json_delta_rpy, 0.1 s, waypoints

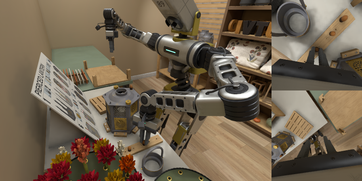R 307 -349 313, 0 0 -100, -48 -88 0, 45. L 392 200 34, 13 8 -99, 46 -89 -1, 14. Base. Camera 654 588 546, -43 -76 -48, -87 49 0

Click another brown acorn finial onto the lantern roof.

{"right": {"position": {"x": 0.2, "y": 0.1, "z": -0.4}, "rotation": {"roll": -0.2, "pitch": -0.2, "yaw": 0.2}}, "left": {"position": {"x": 0.2, "y": 0.1, "z": 0.6}, "rotation": {"roll": -0.5, "pitch": 0.0, "yaw": 0.0}, "grip": 0.00}, "base": {"forward": -0.7, "left": 0.0, "turn_left": 0.0}}
